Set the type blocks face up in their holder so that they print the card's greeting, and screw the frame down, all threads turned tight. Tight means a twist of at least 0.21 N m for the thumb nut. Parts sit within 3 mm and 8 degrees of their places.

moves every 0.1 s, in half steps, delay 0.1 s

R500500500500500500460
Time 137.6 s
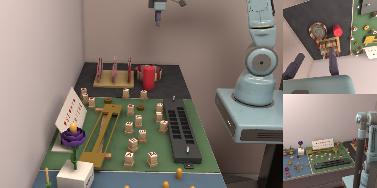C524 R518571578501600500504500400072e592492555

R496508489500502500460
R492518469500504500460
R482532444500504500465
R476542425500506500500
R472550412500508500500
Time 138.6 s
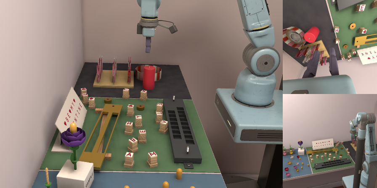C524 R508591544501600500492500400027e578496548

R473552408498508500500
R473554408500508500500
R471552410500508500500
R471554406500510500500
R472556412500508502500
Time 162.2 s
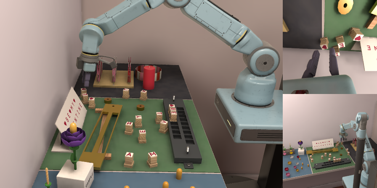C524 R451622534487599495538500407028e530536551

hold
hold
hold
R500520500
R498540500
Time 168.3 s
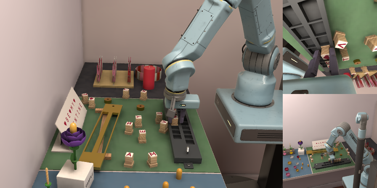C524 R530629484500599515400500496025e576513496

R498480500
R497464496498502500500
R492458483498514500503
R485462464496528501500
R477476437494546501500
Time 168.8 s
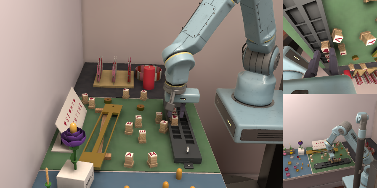C524 R529622483500599514400500500025e578510498

R469490419492560502500
R465500407492566502500
R464502403492568502500
R464502403493566504500
R466502403493566506500
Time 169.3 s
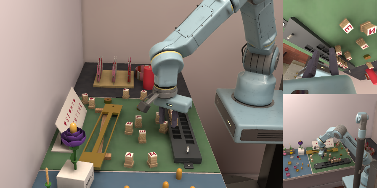C524 R520619461504600507415500553028e577519486

R469504406493566507500
R473508420493560507500
R480512443495544505500
R487514468499524504500
R493512487498510502500e504522481
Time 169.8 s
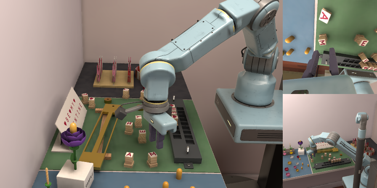C524 R513621438501600500456500590028e577533473

R499510494e507512486
hold
hold
hold
hold
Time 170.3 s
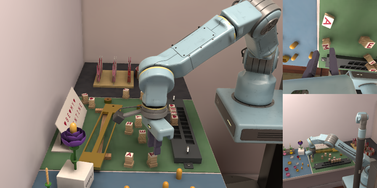C524 R512623436500600500460500592028e578537470

R496510503
R493520504
R494524501
R498524498
R501524496
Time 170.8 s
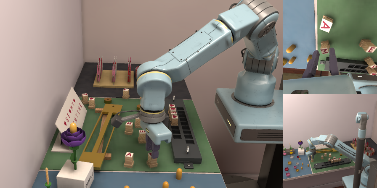C524 R511627437500600500460500592028e576538470

R503522495500500500483
R503512495
hold
R500500500
hold
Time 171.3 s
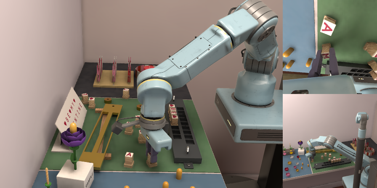C524 R511630436500600500460500592018e576541469

hold
R500496500500500500490
R500476500
R500454502500496500500
R507440515500480500500
R513438532500462500500
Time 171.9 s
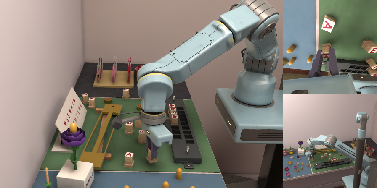C524 R511625436500600500459500591018e577538470

R524452558500442500500
R533478579502428500500
R541492592502422500500
R544498597502422500500
R547500599500422500500
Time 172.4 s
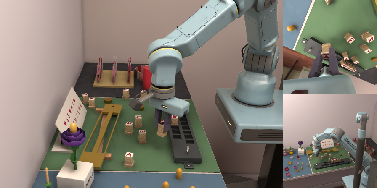C524 R518615453500600500416500555018e580520484

R546506595500426500500
R536518578502442500500
R526532556502462500500
R513540532502482500500
R505538515
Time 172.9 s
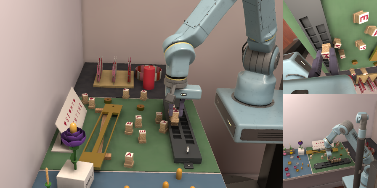C524 R529619475500600500400500498018e580508500

R501526504
R500512500
R500504500
hold
hold
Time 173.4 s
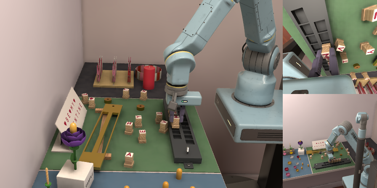C524 R530625477500600500400500496018e578510498

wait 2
R500504498
R502508498
R500510498
R500510500
R500512500
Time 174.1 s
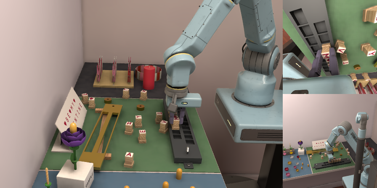C524 R530626477500600501400500496018e577511498

R500512500
hold
hold
R500502500500500500510
R500502500500500500507
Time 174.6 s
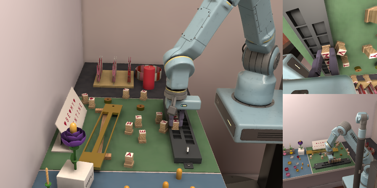C524 R530628477500600500400500496018e576512497

hold
hold
R500498500
R498482500
R494462501
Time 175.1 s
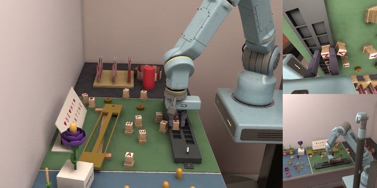C524 R530628477500600500400500496025e576512497

R475458507500498500503
R450468514500496500500
R424484520500494500500
R409496525500494500500
R404504528500494500500
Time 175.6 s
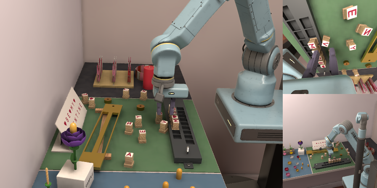C524 R517620480500600500400500493028e574511501

R413506526500494500500
R438510517500494500500
R461516510
R482514504
R496508501
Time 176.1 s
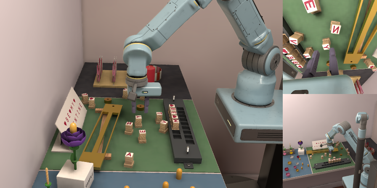C524 R499623485501600500401501489028e560518503

R500504500
hold
hold
R500520500
R500540500
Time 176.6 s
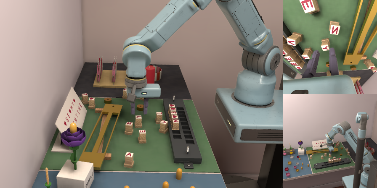C524 R499624485500600500401500489028e559519502

R502540500500498500500
R506526501
hold
hold
R500500500
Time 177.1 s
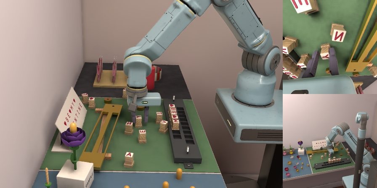C524 R500631485500600500401500488028e556523501

R500500500500500500483
hold
hold
hold
hold
hold
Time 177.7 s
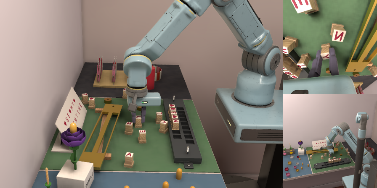C524 R500631485500600500401500488018e557523501

R500488500
R500464500
R507446496500502500500
R522436489500504500500
R546446476500504500500
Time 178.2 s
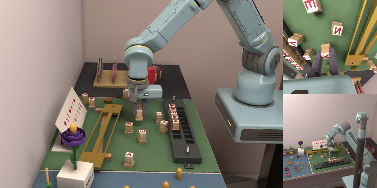C524 R501622485500600500401500489018e560519502

R570468463500506500500
R586486454500508500500
R596496450500506500500
R587510456500506500500
R563526469
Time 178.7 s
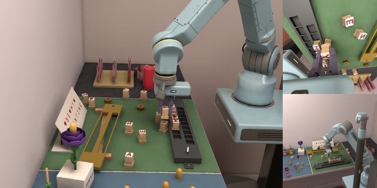C524 R523616473500600500400500494018e576510500

R541536481500502498500
R519538494e490514490
R504532499500500500500e484514493
R498520500
hold
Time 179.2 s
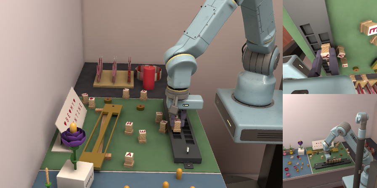C524 R530625470500600500400500496018e578512496

hold
R500500500
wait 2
R500504500
R500508502
R500510502
R500512502
